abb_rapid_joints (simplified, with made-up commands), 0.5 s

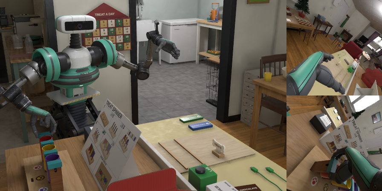R joints 6 64 22 96 95 -83 -76, 443 -455 967, 32 -11 -94, 35 94 1, 43, tips 13 17 124, 26 75 125, 7 76 125, -10 43 56, -22 42 51. L joints 28 53 23 126 65 -81 91, 473 314 1219, 55 -74 -38, -77 -63 12, 96, tips 15 12 123, 21 -106 124, 4 -106 125, -13 -107 122, -28 -104 102. Torso joints 240. Base. Camera 1707 -1049 1592, -69 65 -32, 69 72 -1
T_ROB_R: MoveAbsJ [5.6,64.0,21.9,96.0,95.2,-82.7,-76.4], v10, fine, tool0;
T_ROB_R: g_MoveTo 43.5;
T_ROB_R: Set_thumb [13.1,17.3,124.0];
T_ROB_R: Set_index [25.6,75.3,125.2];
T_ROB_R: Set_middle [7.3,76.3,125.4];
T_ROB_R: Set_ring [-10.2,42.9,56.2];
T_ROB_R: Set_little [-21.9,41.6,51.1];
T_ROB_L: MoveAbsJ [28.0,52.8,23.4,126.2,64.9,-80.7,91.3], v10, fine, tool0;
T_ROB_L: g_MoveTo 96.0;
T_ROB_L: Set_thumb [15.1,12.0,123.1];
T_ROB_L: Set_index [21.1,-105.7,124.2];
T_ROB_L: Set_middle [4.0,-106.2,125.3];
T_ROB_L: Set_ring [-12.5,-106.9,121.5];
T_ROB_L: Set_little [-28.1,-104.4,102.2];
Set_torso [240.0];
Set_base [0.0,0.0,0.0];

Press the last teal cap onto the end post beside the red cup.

T_ROB_R: MoveAbsJ [6.6,63.1,18.9,93.8,94.5,-81.8,-78.5], v30, fine, tool0;
T_ROB_R: g_MoveTo 28.4;
T_ROB_R: Set_thumb [21.8,74.7,93.8];
T_ROB_R: Set_index [21.1,44.3,114.4];
T_ROB_R: Set_middle [5.1,45.3,111.4];
T_ROB_R: Set_ring [-10.6,42.4,56.0];
T_ROB_R: Set_little [-21.5,41.6,51.0];
T_ROB_L: MoveAbsJ [29.0,53.4,22.0,125.9,64.6,-80.4,92.0], v20, fine, tool0;
Set_torso [239.1];
